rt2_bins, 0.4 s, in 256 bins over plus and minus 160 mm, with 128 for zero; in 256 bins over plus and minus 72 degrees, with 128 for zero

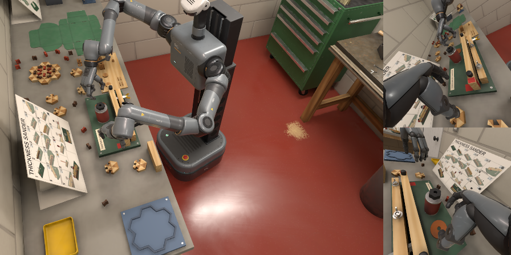R 577 -109 115, -16 27 -95, 90 44 -2, 38, tips 17 9 115, 27 83 116, 6 44 75, -13 40 67. L 640 214 155, 0 -1 -100, -17 99 -1, 76, tips 16 0 124, 28 -92 125, 6 -93 125, -17 -93 121. Base. Camera 879 949 1230, -41 -45 -80, -80 59 8

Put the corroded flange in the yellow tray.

0 128 127 80 127 128 129 154 128 128 128 128 128 128 128 128 128 128 128 128 128 128 128 128 128 128 53 128 128 128 128 128 128 128 128 128 128 128 128 128 128 128
